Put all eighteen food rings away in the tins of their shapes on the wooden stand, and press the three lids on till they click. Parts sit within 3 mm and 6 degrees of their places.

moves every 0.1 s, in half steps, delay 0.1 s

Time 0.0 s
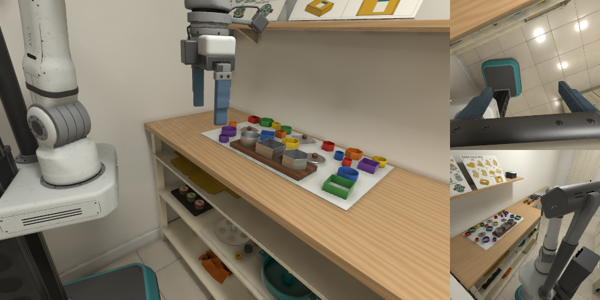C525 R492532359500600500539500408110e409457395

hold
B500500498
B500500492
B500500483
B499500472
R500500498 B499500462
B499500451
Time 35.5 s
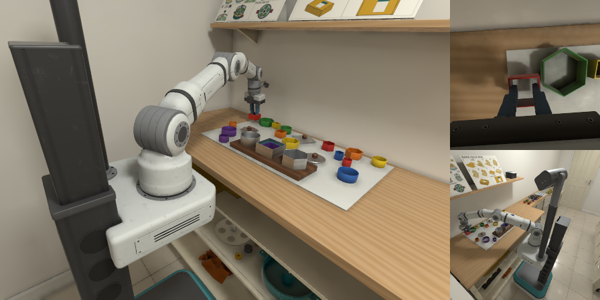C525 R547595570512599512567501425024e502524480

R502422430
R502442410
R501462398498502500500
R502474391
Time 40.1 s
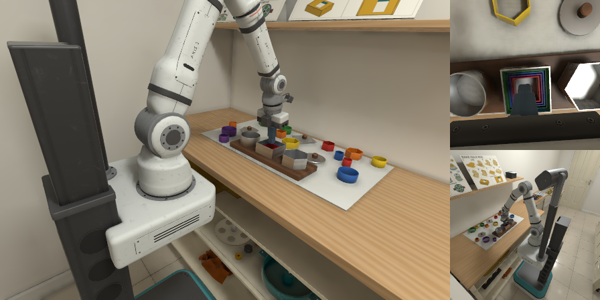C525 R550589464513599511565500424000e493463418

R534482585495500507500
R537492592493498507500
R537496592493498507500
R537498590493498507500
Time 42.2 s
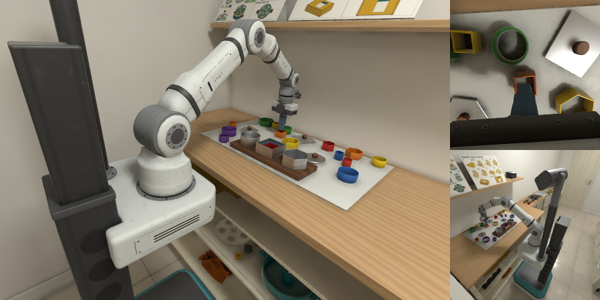C525 R572597519500600500567500426000e517499456

R500520500
R500514500500500500519
hold
R500502500
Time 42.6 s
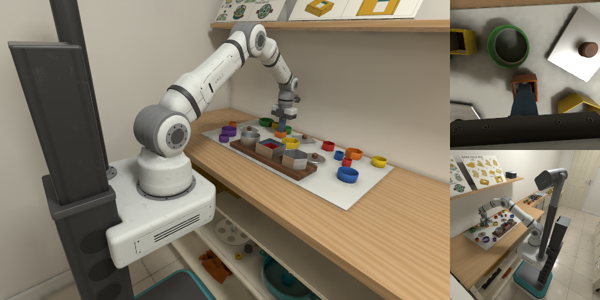C525 R573601519500600500568500426000e518501457

hold
hold
hold
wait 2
R498478498
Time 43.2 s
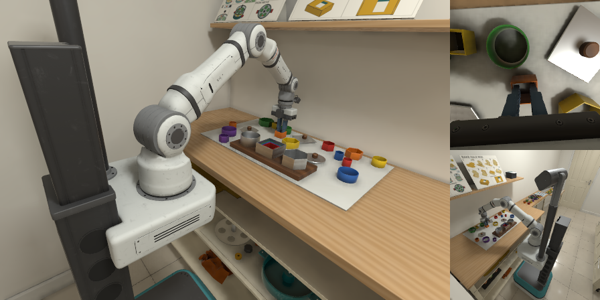C525 R573602519500600500568500426016e518501457

R497454495
R491432475
R482424453500502500500
R471434428
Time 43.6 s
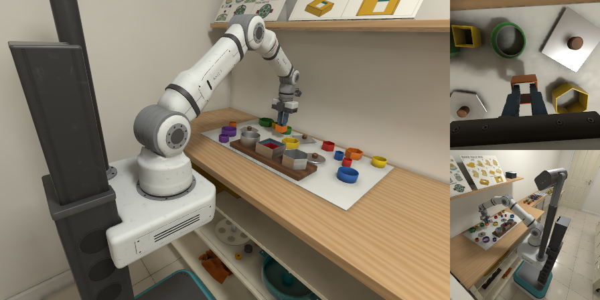C525 R571591515500600500567500426016e516496454

R464456412
R460476404500502500500
R459486400
R459492400498502500500
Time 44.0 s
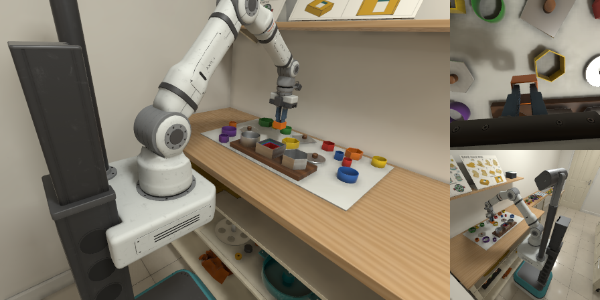C525 R563583496500600501566500425016e508479440

R459498400
R459500400500502502500
R462500402500502502500
R466502415498502500500
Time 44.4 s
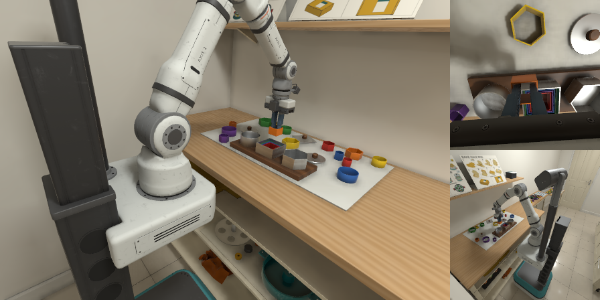C525 R554582474500600501565501424016e500469427

R472506434
R484512460
R492516481
R497512495
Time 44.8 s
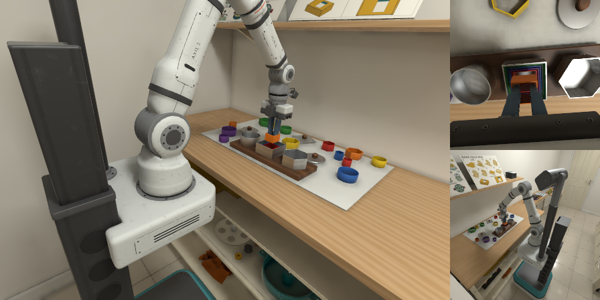C525 R549584462500600500565500424016e495464419

hold
hold
R502510500
R502520500500502500500
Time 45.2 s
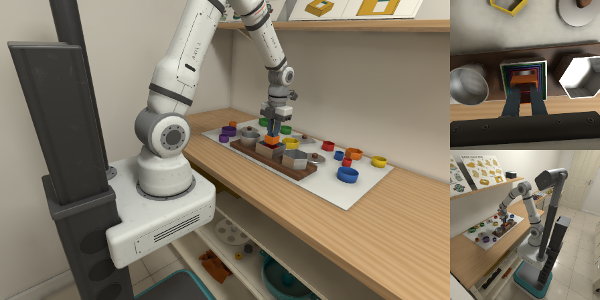C525 R549585462500600500565500424016e495464419

R500526500
R500530498
R500534498
R500534500
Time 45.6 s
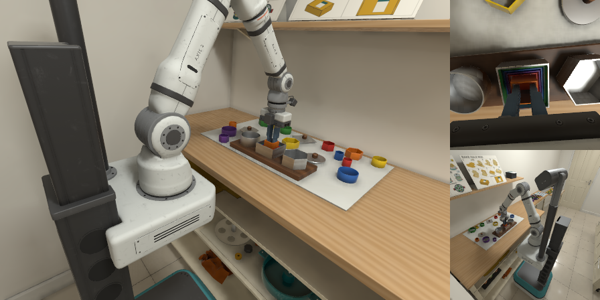C525 R549592461500600500564500423016e498466422

R500526500
R500514500
R498506500
R498502500
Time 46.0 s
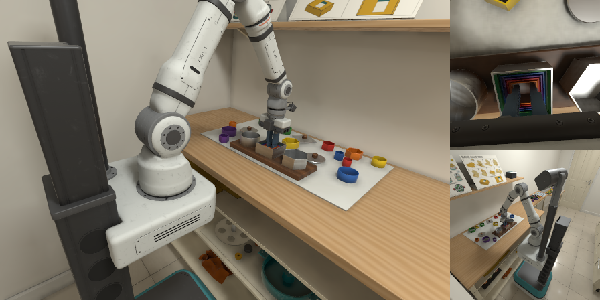C525 R549596461500600500564500423016e501468424

hold
hold
R500502500500500500497
hold
hold
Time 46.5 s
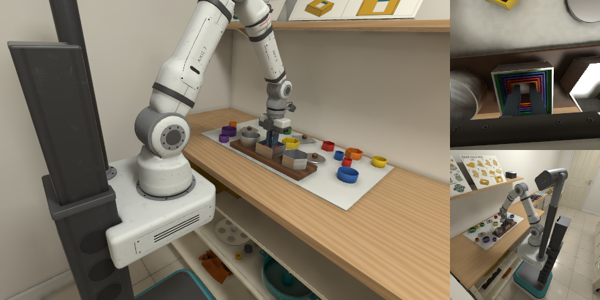C525 R549596461500600500564500423014e501468424

hold
R500488498500500500487
R500468500
R504454511
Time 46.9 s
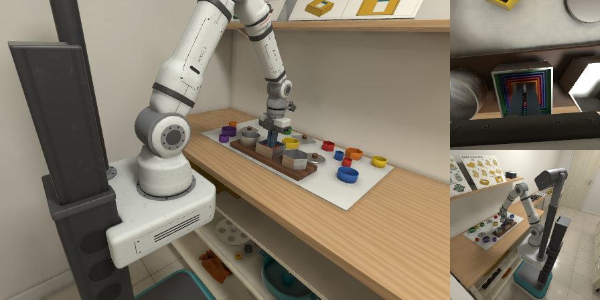C525 R549595461500600500564500423000e501468424

R511448534
R516456560502502500500
R523470583502502498500
R526482597502502498500
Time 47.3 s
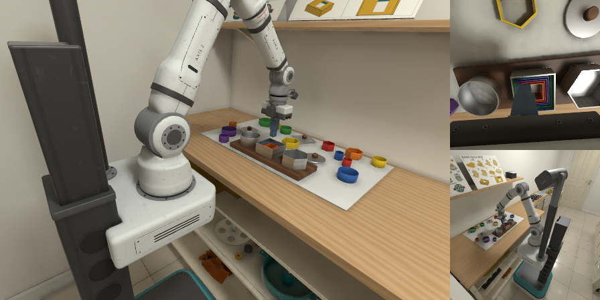C525 R552585471500600501564500423000e498466423

R527488603502504498500
R529494600504504497500
R529498600504504497500
R529500602
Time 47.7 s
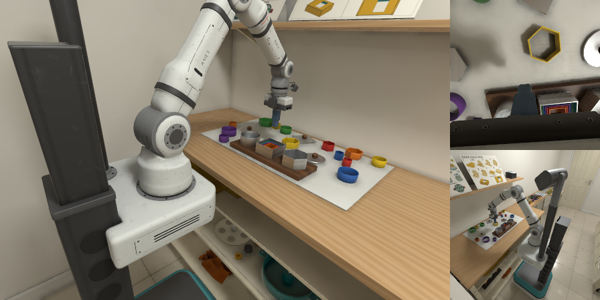C525 R558583493502600501562500421000e502473434

R527500603502502498500
R527500601504504497500
R527502601504504497500
R529504600504504497500
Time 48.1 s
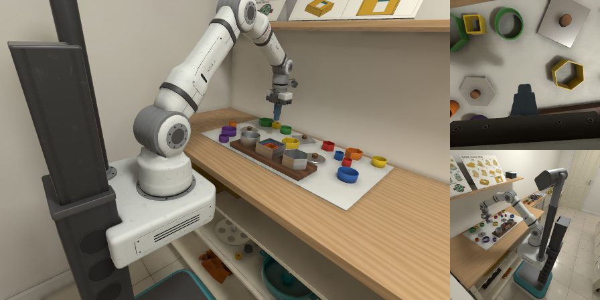C525 R564582515503600503559500420000e507484447

R529508600503504495500
R528514598
R528520598502502500500
R524530585502502500500
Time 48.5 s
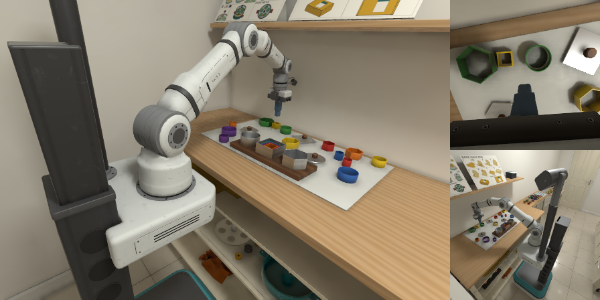C525 R570585537505600503558500418000e513501461

R517540564
R510538539502502498500
R506532517
R503520504
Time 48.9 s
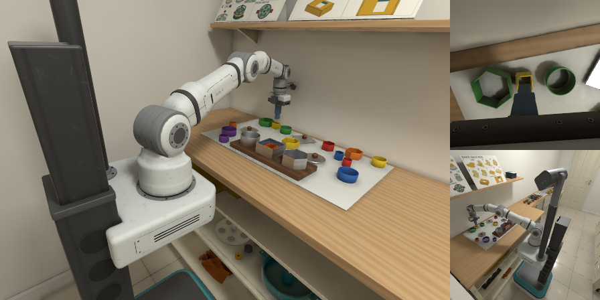C525 R573593549506600503556500417000e517523471

R500506500
hold
hold
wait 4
R500506498
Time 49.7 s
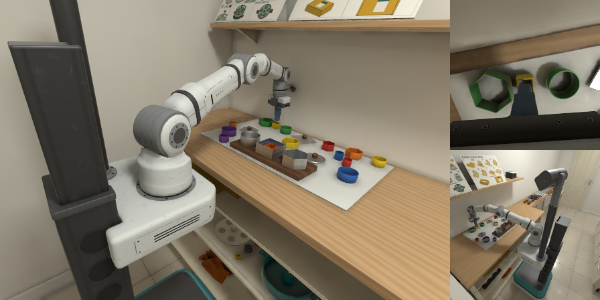C525 R573595549506600504556500417000e517525471

R500514498500498500500
R500520498
R500524498
R500520498
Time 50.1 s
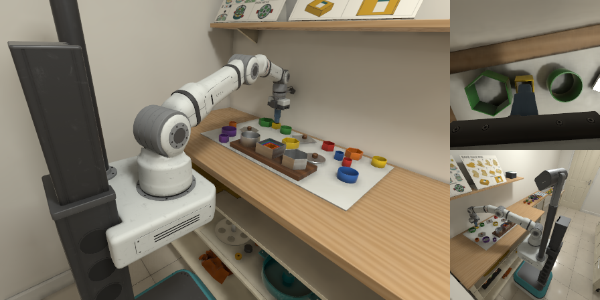C525 R573598549506600504557500418000e517525471

R500514500500500500511
R500506500
R500504500
hold
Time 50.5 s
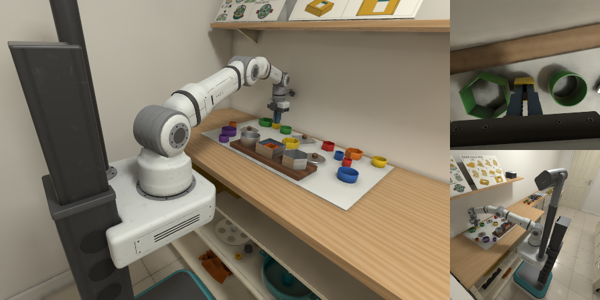C525 R574601549506600504557500418007e517526472

hold
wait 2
R498482498
R497460495
R494434479500498500500
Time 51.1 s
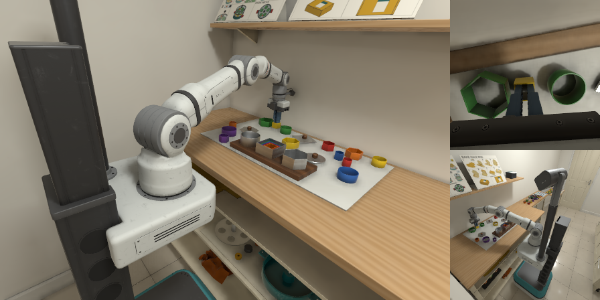C525 R573598549506600504557500418007e517526472

R489426457
R482436432500498500500
R476454413500498500500
R474470405500498500500
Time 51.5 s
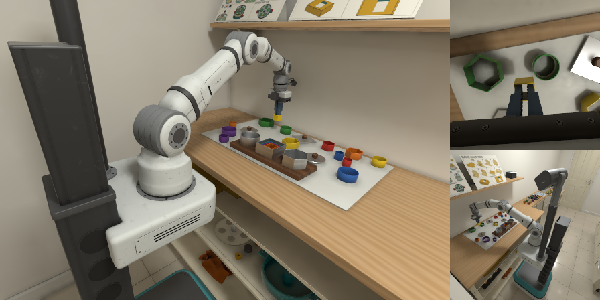C525 R570585537506600504558500419007e514507464

R472480404500496502500
R472490402
R473494399498498500500
R473498399498498500500
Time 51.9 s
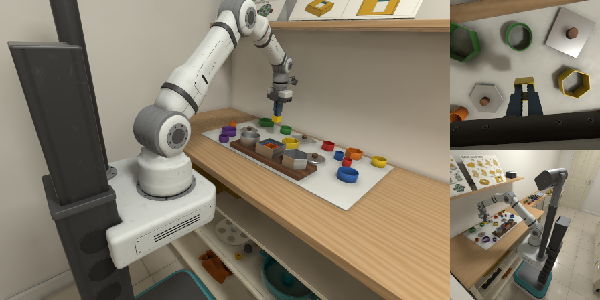C525 R565581519505600505560501420007e508487450

R472498402498496500500
R472500402
R472498402498498500500
R474498401498498500500
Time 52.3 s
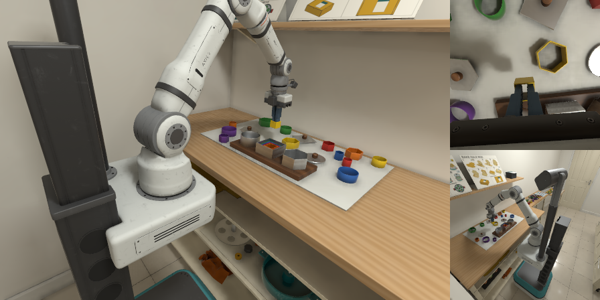C525 R558581495506600505561500421007e502474437

R474500401500496500500
R474502403
R475502407498498500500
R477502419
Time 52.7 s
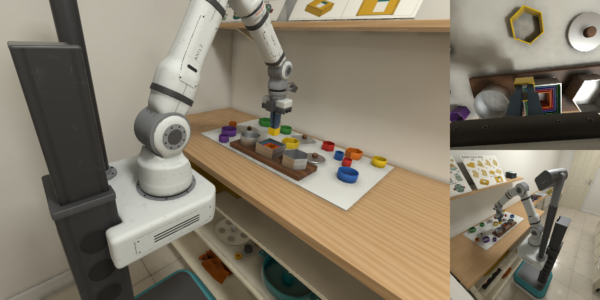C525 R553582473506600505563500422007e496466424

R481504437
R488512462
R497516484
R499512496
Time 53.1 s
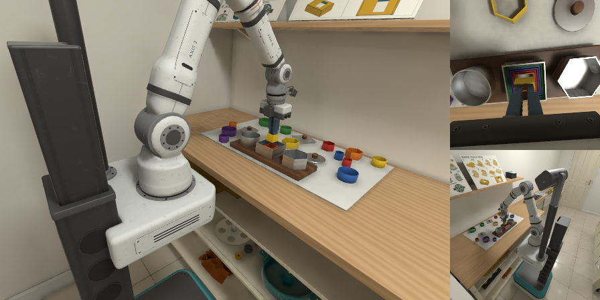C525 R549583462506600505563500423007e492463417

hold
R500498500500498500500
hold
R500500500
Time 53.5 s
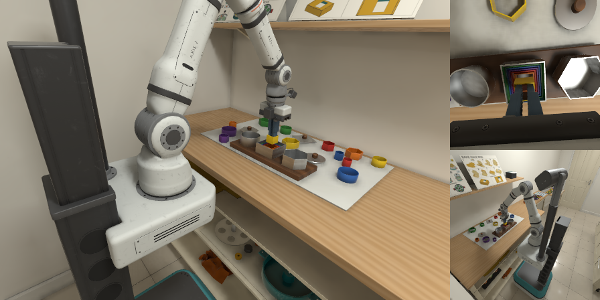C525 R549584461506600504564500423007e493463417

hold
hold
R500510500500502500500
R500522500500504500500
R500528500
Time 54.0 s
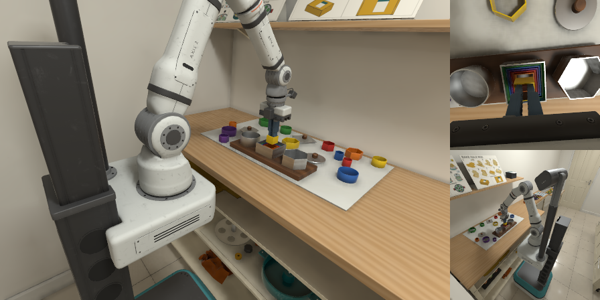C525 R549585461506600504564500423007e493463418

R500530500
R500534500
R498534500
R498526500
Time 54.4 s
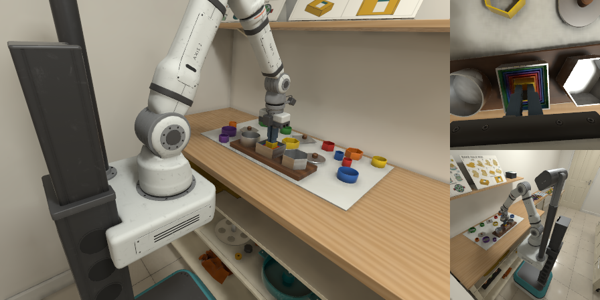C525 R550592461506600504563500422007e497465421

R500516500
hold
hold
R500502498500500500495
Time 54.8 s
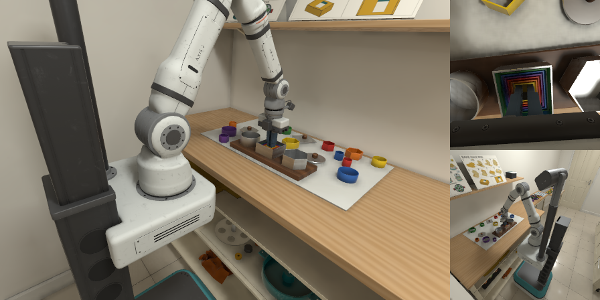C525 R549596462506600504563500422007e499467422

hold
hold
R500502500
R500496500
R500480500
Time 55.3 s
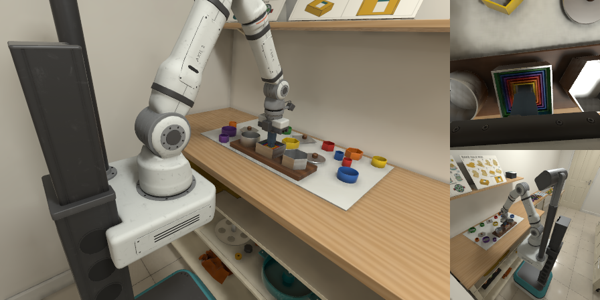C525 R549596461506600504563500422000e499467422

R501462504
R503450524
R506450548500500500539
R511462573502500500500
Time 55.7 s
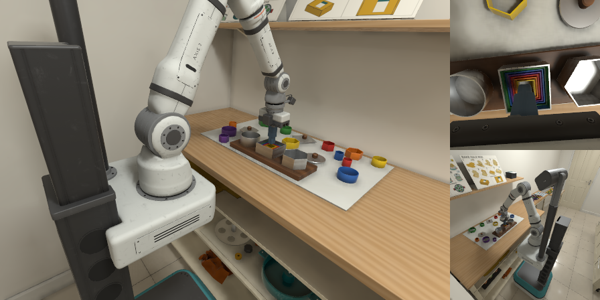C525 R550589463506600504563500422000e496465420

R513476591
R513486602502500498500
R513492603
R513496602502500498500
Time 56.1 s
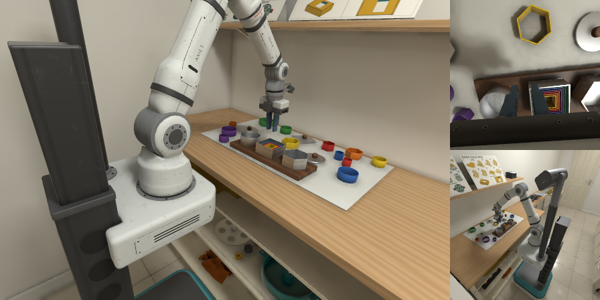C525 R552583482507600505563500422025e496467428

R515498601
R515500603504500497500
R513500603
R513500602504500497500
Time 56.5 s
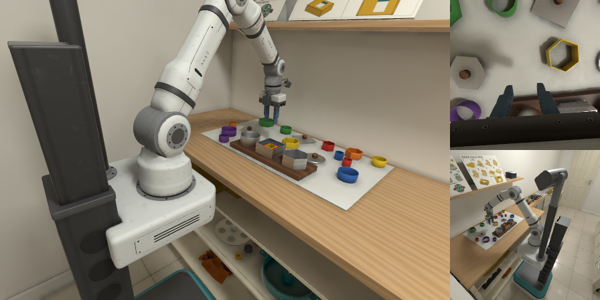C525 R555582502508600505563499422039e500475440

R513500603
R515502603504500497500
R515504603
R513506602
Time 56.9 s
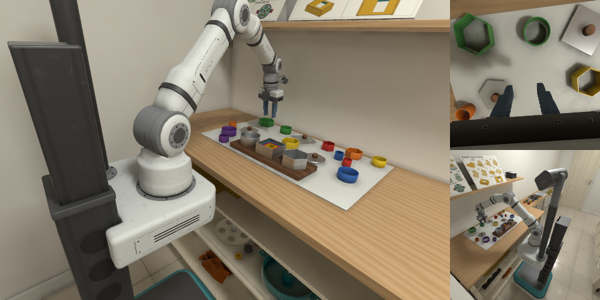C525 R558582527510599507563500422039e504487453

R513510602502500498500
R514516599
R513524593
R511534573
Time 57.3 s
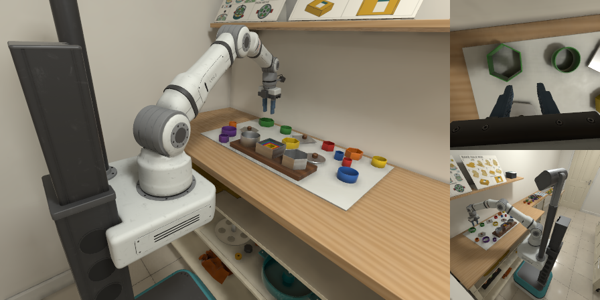C525 R561584549511599507563499422039e508506468

R507540552
R504534528504500499500
R502526510
R500512502
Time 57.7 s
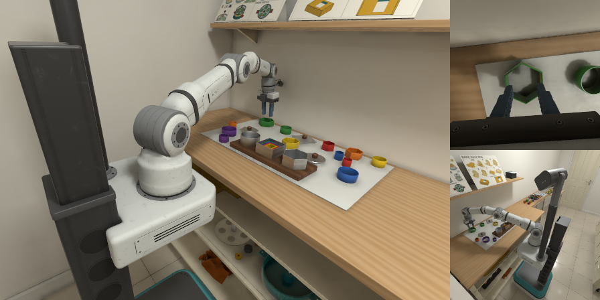C525 R562593561510599508563500422039e510525476

hold
hold
hold
R500506498
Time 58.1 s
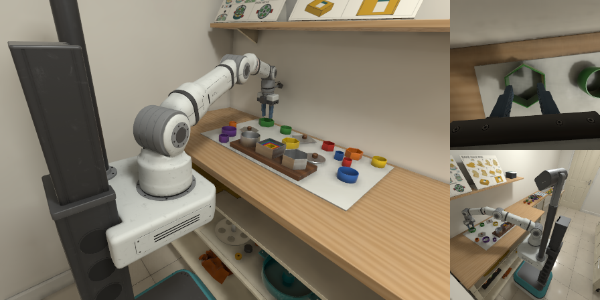C525 R562594562511599509562500422039e510526476

R500516498
R500524498
R500528498
R500522500
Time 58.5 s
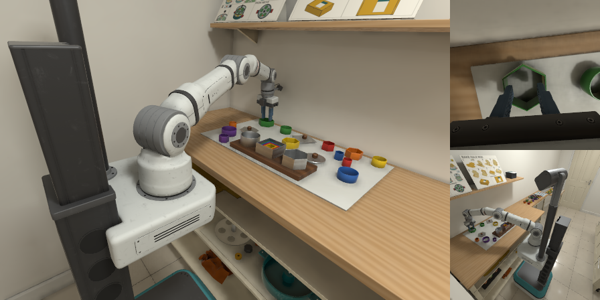C525 R562598561511599509562500422039e510526476

R500514500500500500514
R500506500
R500502500
hold
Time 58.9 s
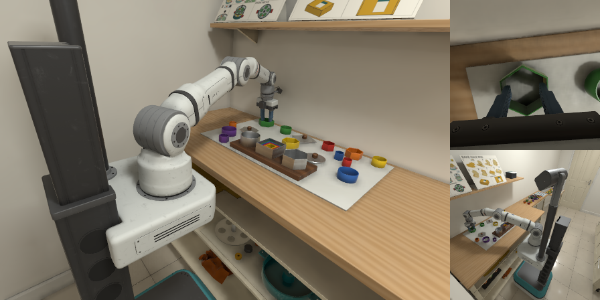C525 R562601561511599509562500422049e510528477

hold
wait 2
R500480498
R501454494
R501430473500504500500
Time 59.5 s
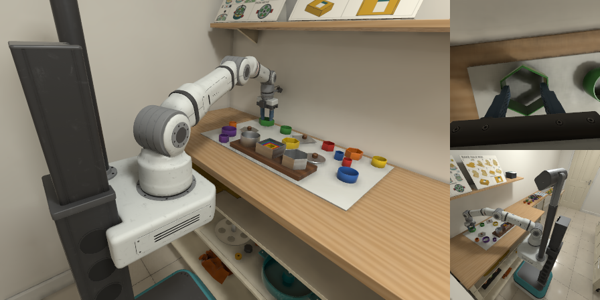C525 R562600561511599509563500422049e510527477

R502424449500508500500
R503434424500512500500
R503454405500512500500
R503472395500512500500
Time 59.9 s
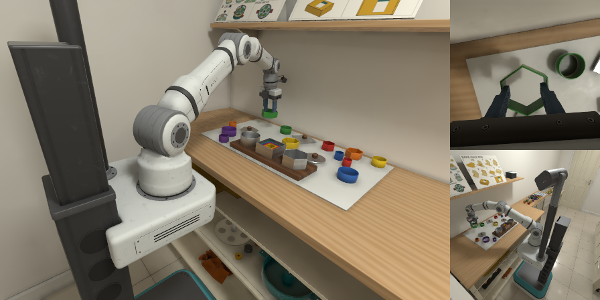C525 R563584548511599508557500418049e509508469

R504482391498512500500
R504490391498512500500
R505496393498512500500
R504498391498514500500
